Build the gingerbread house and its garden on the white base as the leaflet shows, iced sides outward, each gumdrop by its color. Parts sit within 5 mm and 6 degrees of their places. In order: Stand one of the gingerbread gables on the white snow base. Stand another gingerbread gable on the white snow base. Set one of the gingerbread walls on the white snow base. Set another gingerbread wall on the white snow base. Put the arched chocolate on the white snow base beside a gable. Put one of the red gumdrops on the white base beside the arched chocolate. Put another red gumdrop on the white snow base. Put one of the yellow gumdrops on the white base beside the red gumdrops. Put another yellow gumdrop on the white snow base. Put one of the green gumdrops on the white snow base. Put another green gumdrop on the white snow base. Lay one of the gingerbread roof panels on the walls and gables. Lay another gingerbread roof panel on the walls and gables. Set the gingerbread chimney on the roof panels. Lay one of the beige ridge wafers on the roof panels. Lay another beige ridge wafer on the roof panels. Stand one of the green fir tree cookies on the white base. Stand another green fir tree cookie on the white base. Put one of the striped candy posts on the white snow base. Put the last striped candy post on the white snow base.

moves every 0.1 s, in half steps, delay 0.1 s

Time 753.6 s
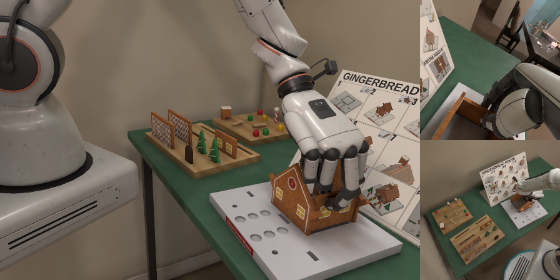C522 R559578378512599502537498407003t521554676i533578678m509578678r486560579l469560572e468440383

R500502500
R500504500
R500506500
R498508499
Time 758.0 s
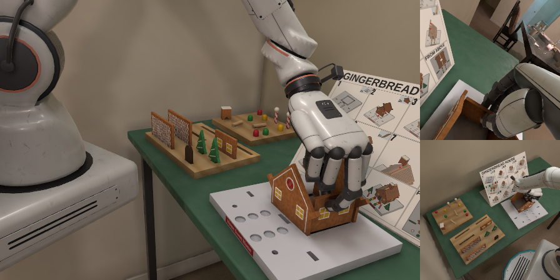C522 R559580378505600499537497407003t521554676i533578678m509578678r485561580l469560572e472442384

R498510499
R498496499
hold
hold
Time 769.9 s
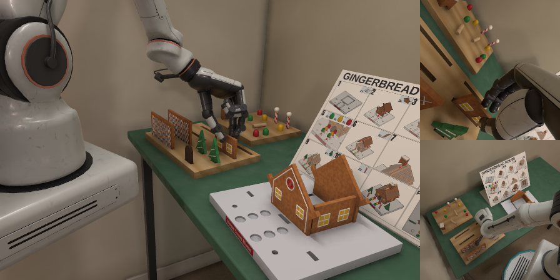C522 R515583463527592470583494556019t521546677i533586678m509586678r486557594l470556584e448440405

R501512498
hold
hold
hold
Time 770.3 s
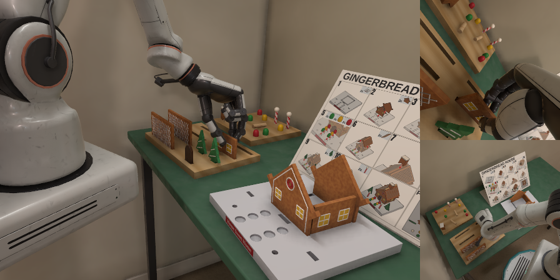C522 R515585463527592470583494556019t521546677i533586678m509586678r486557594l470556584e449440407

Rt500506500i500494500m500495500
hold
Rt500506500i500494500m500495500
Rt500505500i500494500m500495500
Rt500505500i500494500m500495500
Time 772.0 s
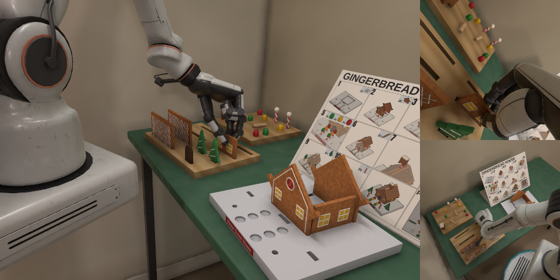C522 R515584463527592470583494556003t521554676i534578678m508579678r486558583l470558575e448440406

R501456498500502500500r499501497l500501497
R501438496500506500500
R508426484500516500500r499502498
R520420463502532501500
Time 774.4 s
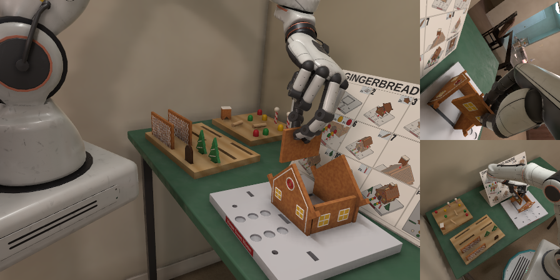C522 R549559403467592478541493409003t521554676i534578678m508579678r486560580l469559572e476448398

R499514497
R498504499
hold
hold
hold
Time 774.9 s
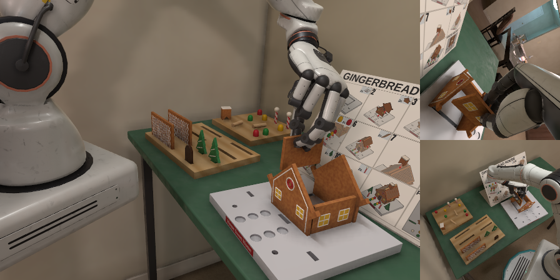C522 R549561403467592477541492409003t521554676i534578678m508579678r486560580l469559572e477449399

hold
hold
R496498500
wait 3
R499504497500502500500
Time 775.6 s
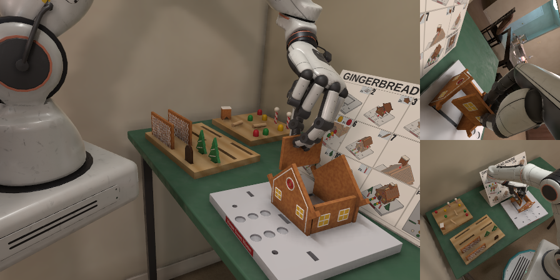C522 R549561403467592477541492409003t521554676i534578678m508579678r486560580l469559572e477449399

R500512496
R500526496500502500500
R499540497
R498550499
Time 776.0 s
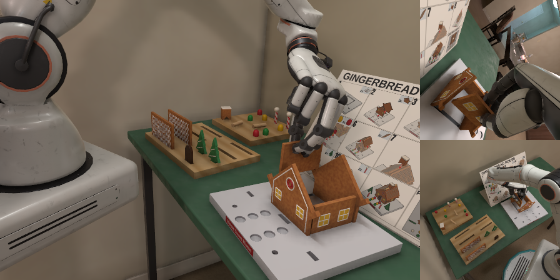C522 R549567403467592478539492408003t521554676i534578678m508579678r486560580l469559572e480451400

R498552499t503516495i498490496m500493496r500502499
R498546499
R498536499
R498524499
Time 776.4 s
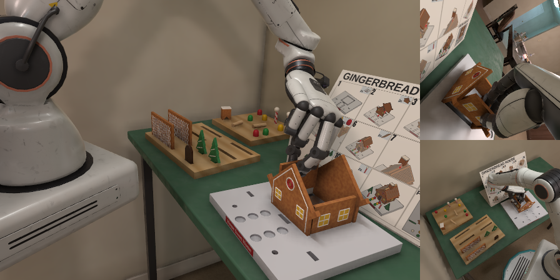C522 R549576403466591478539492408003t521554677i534577678m509579677r486561579l469559572e483455402

R498514499
R498504499
hold
hold
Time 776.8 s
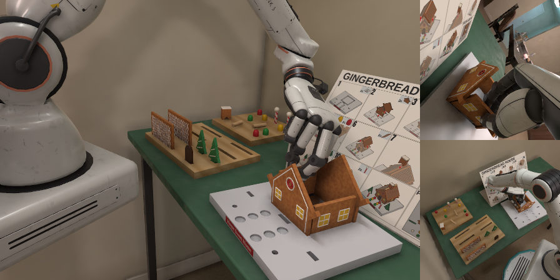C522 R549580403467592478539492408003t521554677i534577678m509579677r486561579l469559572e484456403

R499498497503502499500
R500500496503504499500
R501500498503504499500
R500500500
hold
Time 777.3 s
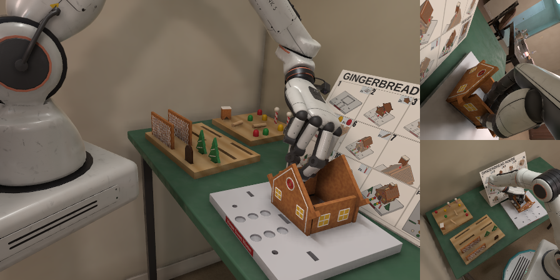C522 R549580403467592480537493407003t521554677i534577678m509579677r486561579l469559572e485456402

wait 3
R499496497
R497500497
R497504497
R498508499
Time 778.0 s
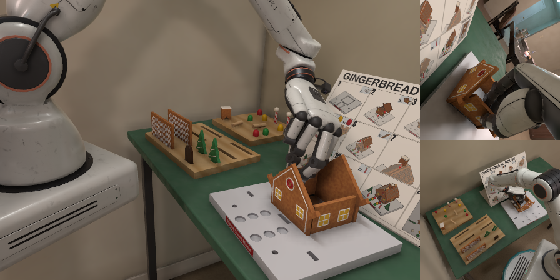C522 R549581403467592480537493407003t521554677i534577678m509579677r486561579l469559572e485456402

R500508500
R498510499
R498510499
R498508499
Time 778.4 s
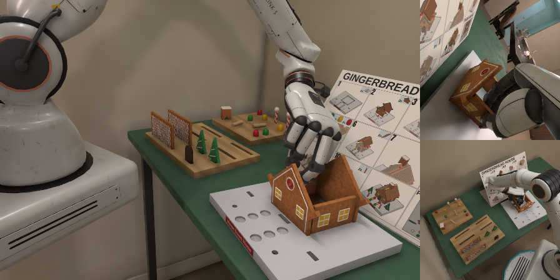C522 R549583403467592480537493407003t521554677i534577678m509579677r486561579l469559572e486458403

R498506499
R499506497
hold
R498498499
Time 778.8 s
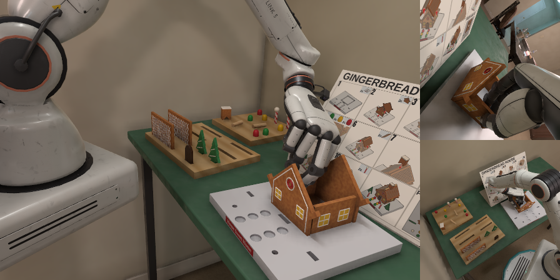C522 R549584403467592480537493407003t521554677i534577678m509579677r486561579l469559572e486458403

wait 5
Rt503515495i498492497m500494498
Rt501507498i499496499m500497499
Rt500499500i500501500m499500500
Rm500501500
Rt500498500i500502500m500502500
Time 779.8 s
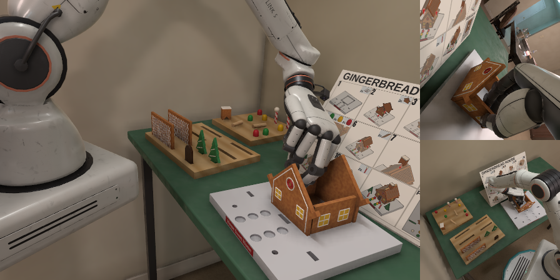C522 R549584403467592480537493407005t521552677i534578678m509579678r486561579l469559572e486458403

Rt500498500i500502500m500502500
Rt500496500i500504500m500504500
Rt500495500i500507500m500506500r500498506l501498505
Rm500504500r500498505l500498504
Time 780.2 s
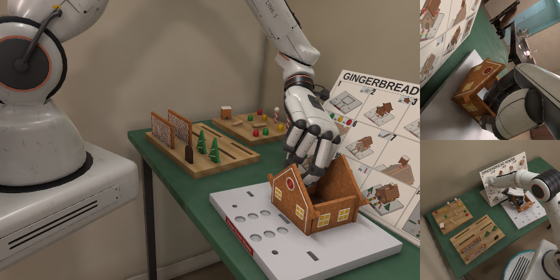C522 R549584403467592480537493407014t521548677i534583678m509584678r486561580l469558573e486458403

Rr500497509l501498508
Rm500501500r500499506l500499504
R499488497r500500505
R499474497r500500503l500500502
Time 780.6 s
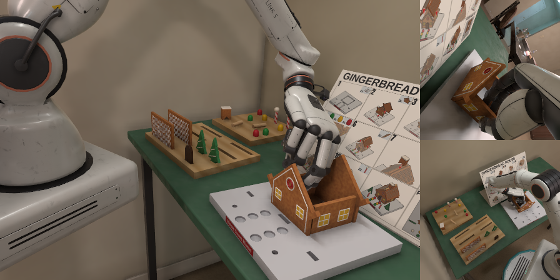C522 R549583403467592480537493407019t521546677i534586678m509587678r486558589l469556580e486458403

R497454501500506500500r500500503l501500502
R495440507498512499500l501500502
R493434519499524497500r500499502l501500502
R488438532499538497500r500499502l500500502
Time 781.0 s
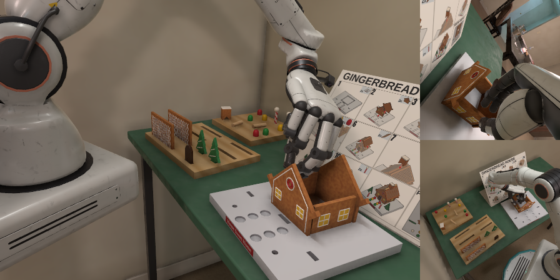C522 R548572405466593483528492404019t521546677i534586678m509587678r486558592l470556582e483454402

R482450538501544498500l500500502
R478462537502544501500l500499502
R476472531506540502500
R476480530507534503500
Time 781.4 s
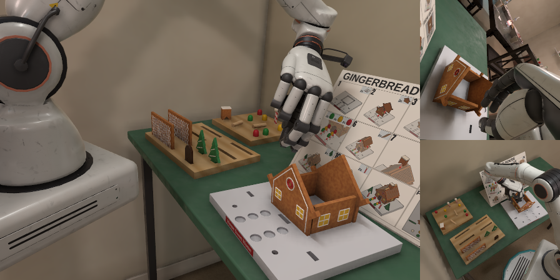C522 R544563413464593496496494400019t521546677i534586678m509587678r486557594l469555585e484456402

R476484525507528505500
R475488521505524504500
R480492514505518504500
R484496509506514502500
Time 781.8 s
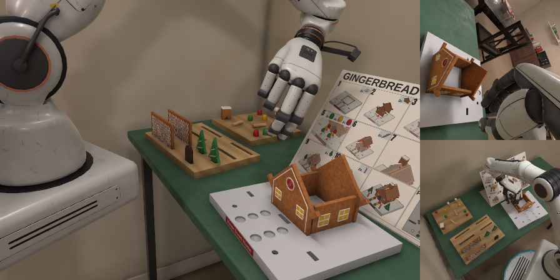C522 R539560419463593506479497402019t521546677i534586678m509587678r486557594l469555585e485456401

R490496505
hold
hold
R498500499
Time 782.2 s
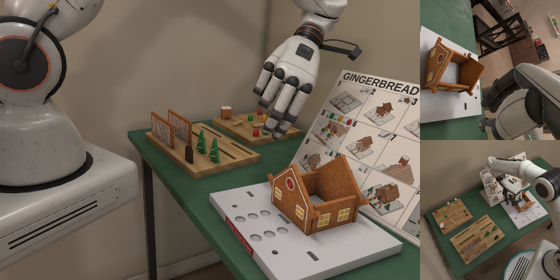C522 R538560420463592508475499403019t521546677i534586678m509587678r486557594l469555585e484455401

hold
B497504500
B491513500
B482524500
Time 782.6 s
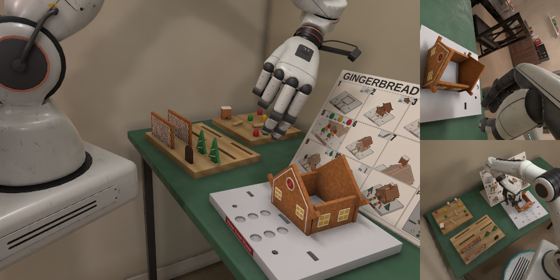C522 R536560420462592508475499403019t521546677i534586678m509587678r486557594l469555585e482455401

B475535500
B469542500
B466547500
B465548500
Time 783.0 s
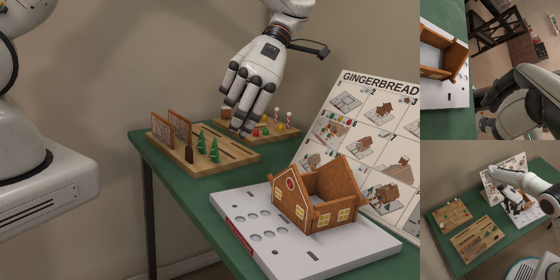C522 R513560420462592508476499403019t521546677i534586678m509587678r486557594l469555585e460455401

B466546500
B469542500
B475534500
R503500499 B482525500
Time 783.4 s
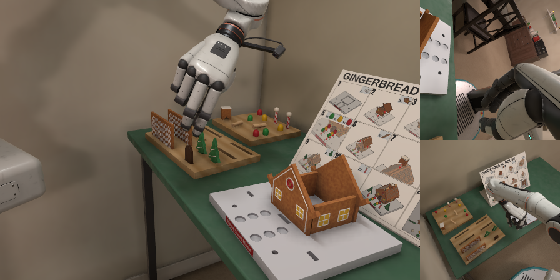C522 R490560421463592508475499403019t521546677i534586678m509587678r486557594l469555585e437455402

B491513500
hold
hold
hold
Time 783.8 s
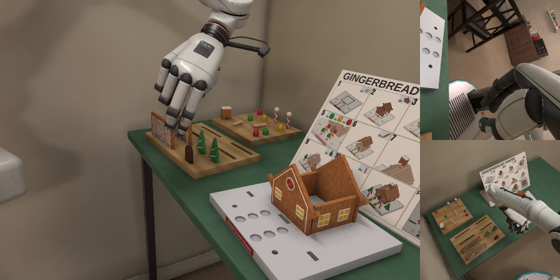C522 R487560421463592508476499403019t521546677i534586678m509587678r486557594l469555585e433455402

hold
hold
Rt500498501i499503501m500499500
Rt500486503i499518504m499492494
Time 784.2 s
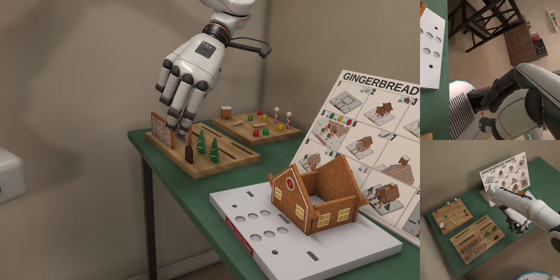C522 R487560421462592508475499403020t521546677i534587678m509587678r486557594l469555585e433456402

Rt500464503i498539503m498474466
Rt501453500i491547499m499475443
Rt501454496i491541495m501486445
Rt501471495i492525495m502501464
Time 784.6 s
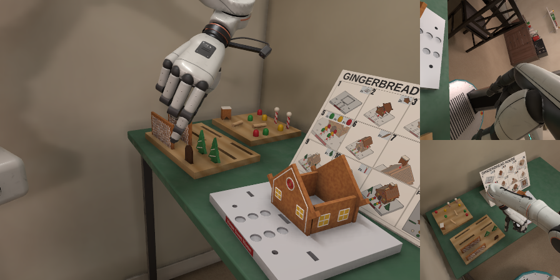C522 R487560421462592508475499403079t521498679i526638680m508559622r486557594l469555585e433456402

Ri495511497m501502484
hold
Rm500500498
hold
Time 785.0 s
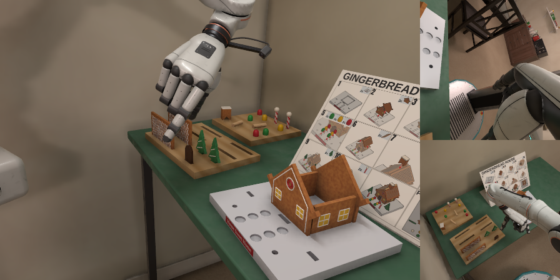C522 R487560421462592508475499403099t522485675i521648676m509561606r486557594l469555585e433456402

R497498501500504500500t500505501i500495501
R498500506500510500500t500510501i500490501
R500502511502520501500t500513501i500487501
R499504515503530503500t499513500i500490499
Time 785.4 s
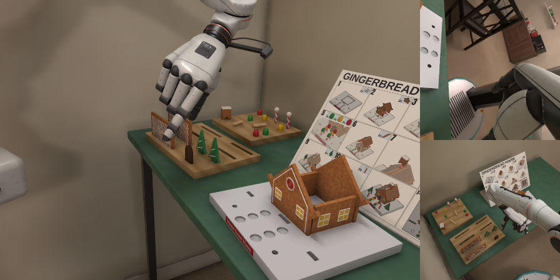C522 R487560422463592510470498405087t522492677i521639679m509562606r486557594l469555585e434456402

R497504518503538503500t499512500i500490500
R498504523503544503500t500512500i500488500
R497506520505548504500t500513500i500487500
R497506520507550503500t500512500i500489500
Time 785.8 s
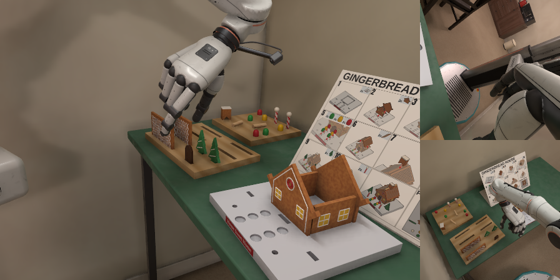C522 R487562428466591524439499421060t522510677i522621678m509562606r486557594l469555585e440461400

R496504518508550501500t500510500i500488500
R496504518508550501500t500510500i500488500
R494506517510550502500t500509500i500488500
R494506515511552500500t500509500i500489500
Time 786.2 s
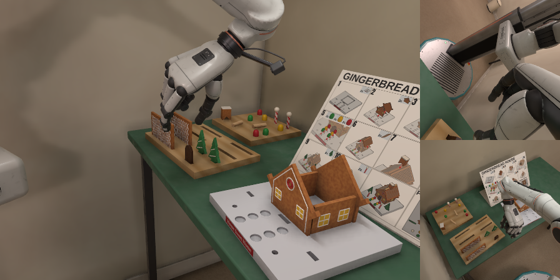C522 R487563434477589540414501449040t521523677i522607678m509562606r486557594l469555585e441459395

R494504515511550500500t500509500i500495500
R494504515511550500500t500499500i500499500
R493506514511550500500t500503499i500494499m500500499r500500499l501501499
R493508514513550499500t500501500i500497500m499500500r499500500l501500500
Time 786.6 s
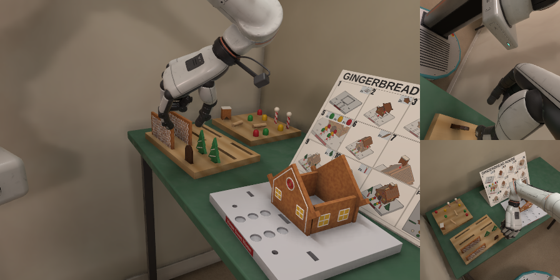C522 R487565438495586551401502485033t521528677i522601678m509562605r486557594l470555585e437454389

R493508514513550499500t500505500m500500501r499500500
R493508514511550498500t500504500m500500501r500500501
R490508515510548495500t500504499i500495499m500500499r500500499l500500499
R490510515510548495500t501509499i501489498m500500496r500500496l500501497
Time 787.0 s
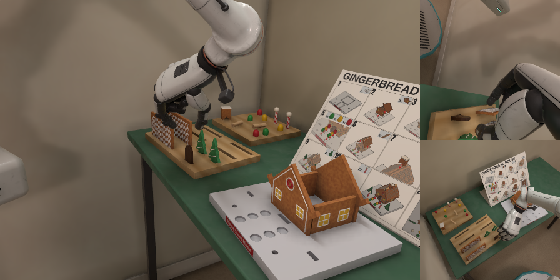C522 R488567442513583555402503519027t521533676i522599678m509561606r486557594l470555585e433450385

R490512515512550496500t500501500i499501500m500501500r501500500l500501500
R492514516512550496500r500500501l501500501
R491514514510548495500t499496501
R491516514508546496500m500500501
